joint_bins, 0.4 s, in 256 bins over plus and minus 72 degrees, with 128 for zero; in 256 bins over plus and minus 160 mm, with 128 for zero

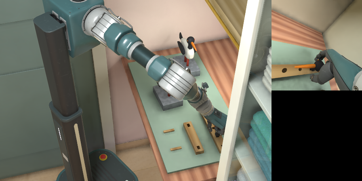R joints 34 87 -88 103 16 -48 122, 343 -514 869, 0 1 -100, 56 -83 0, 49, tips 15 15 125, 24 79 126, 7 79 125, -10 40 66, -21 39 60. Torso joints 849. Base. Camera -656 -1238 2290, 44 56 -70, 77 -64 -3

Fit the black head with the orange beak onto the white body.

128 128 128 128 128 128 128 103 128 132 128 128 124 128 128 124 128 128 128 128 128 128 128 128 128 128 128
